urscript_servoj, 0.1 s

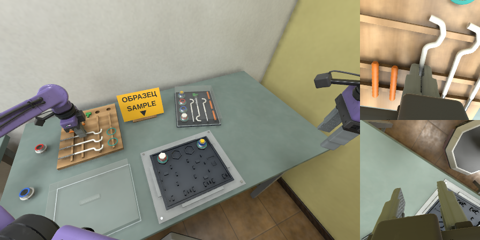R joints 151 60 49 108 80 119 -80, 440 -299 1110, 0 0 -100, -98 20 0, 50. L joints 145 88 28 97 -59 -99 -18, 437 524 885, 0 0 -100, -82 -57 0, 6. Torso joints 718. Base. Camera 127 17 1433, 65 15 -74, 22 -98 0
servoj([2.6365, 1.0469, 0.8528, 1.8803, 1.3901, 2.0706, -1.3945]) # right
rq_move(120) # right
servoj([2.5248, 1.5439, 0.4895, 1.6846, -1.0357, -1.7337, -0.3063]) # left
rq_move(240) # left
set_torso([0.718])
set_base([0.000, 0.000, 0.0000])

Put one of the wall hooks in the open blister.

servoj([2.5369, 1.5478, 0.4989, 1.6884, -1.0227, -1.7622, -0.2925]) # left
rq_move(255) # left
set_base([0.000, 0.000, 0.0002])
